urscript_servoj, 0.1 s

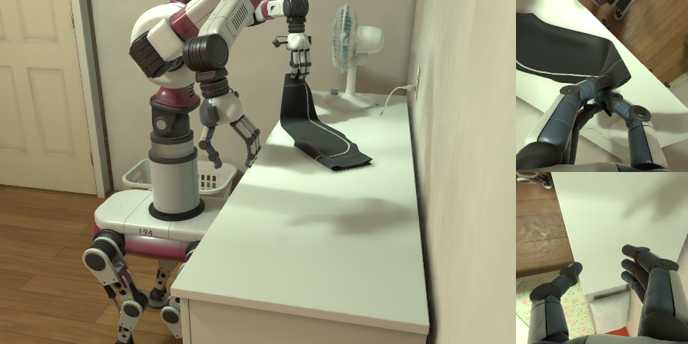R joints 139 -7 -71 125 77 -64 -110, 388 -504 976, 24 0 -97, 97 -1 24, 59, tips 0 -40 145, 23 38 147, 0 38 147, -23 38 147. L joints 117 84 87 136 -79 -90 -2, 397 324 980, 9 -11 -99, -57 81 -14, 2, tips 0 7 145, 23 4 145, 0 -13 148, -23 -1 145. Torso joints 163. Camera 682 -1517 1400, -21 89 -40, 97 23 0
servoj([2.4335, -0.1297, -1.2393, 2.1886, 1.3456, -1.1148, -1.9280]) # right
rq_move(135) # right
set_thumb([0.000, -0.040, 0.145]) # right
set_index([0.023, 0.038, 0.147]) # right
set_middle([0.000, 0.038, 0.147]) # right
set_ring([-0.023, 0.038, 0.147]) # right
servoj([2.0457, 1.4668, 1.5230, 2.3724, -1.3842, -1.5730, -0.0427]) # left
rq_move(251) # left
set_thumb([0.000, 0.007, 0.145]) # left
set_index([0.023, 0.004, 0.145]) # left
set_middle([0.000, -0.013, 0.148]) # left
set_ring([-0.023, -0.001, 0.145]) # left
set_torso([0.163])

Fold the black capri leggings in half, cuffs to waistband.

servoj([2.4334, -0.1287, -1.2394, 2.1875, 1.3444, -1.1157, -1.9273]) # right
rq_move(134) # right
servoj([2.0766, 1.3054, 1.5343, 2.3135, -1.3420, -1.5780, 0.0575]) # left
rq_move(255) # left
set_thumb([0.000, -0.007, 0.138]) # left
set_index([0.023, 0.006, 0.143]) # left
set_middle([0.000, 0.001, 0.143]) # left
set_ring([-0.023, 0.001, 0.144]) # left
